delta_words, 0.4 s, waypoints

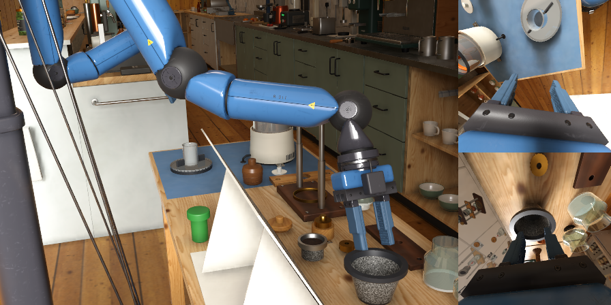R 224 423 800, 12 92 -38, 96 0 29, 40. L -161 319 1610, 29 94 17, -92 22 34, 67. Base. Camera 524, -2 30 95, 100 5 0

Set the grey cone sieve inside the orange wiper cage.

R right 1 down 35 near 8 tipaway 0 L right 1 B500500500
